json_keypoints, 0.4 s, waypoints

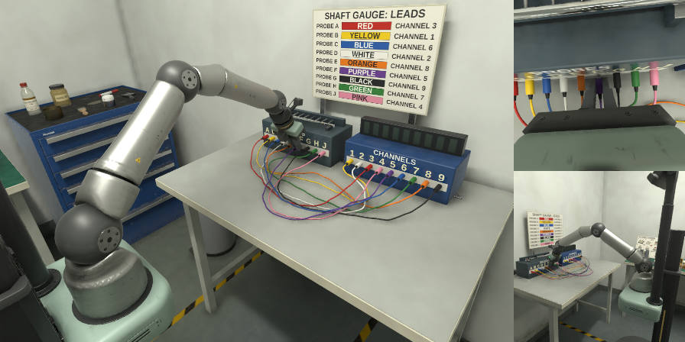R 788 88 63, 49 0 -87, 0 -100 0, 12. Base. Camera -67 -597 557, 60 64 -47, 70 -71 -7
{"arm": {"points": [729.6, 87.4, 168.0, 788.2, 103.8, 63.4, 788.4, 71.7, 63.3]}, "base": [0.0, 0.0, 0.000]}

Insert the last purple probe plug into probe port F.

{"arm": {"points": [743.9, 87.8, 167.0, 804.1, 98.4, 63.2, 804.2, 78.4, 63.2]}, "base": [0.2, 0.0, 0.000]}
